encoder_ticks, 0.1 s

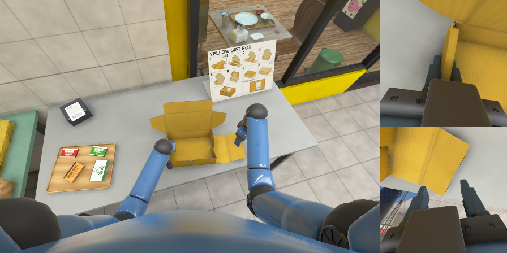R joints 5 11 90 0 -102 -45, 498 -251 890, -1 0 -100, 64 -77 -1, 60. L joints -18 -2 86 -13 -61 28, 495 126 804, 43 7 -90, 10 -99 -2, 14. Torso joints 773. Base. Camera 95 0 1683, 51 0 -86, 1 -100 0
2104,2171,3075,2050,892,1540,60,1842,2025,3028,1901,1350,2362,14,773,0,0,2048

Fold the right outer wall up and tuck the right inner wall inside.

2151,2187,3047,2050,905,1639,60,1832,2025,3004,1867,1380,2386,0,772,0,0,2048
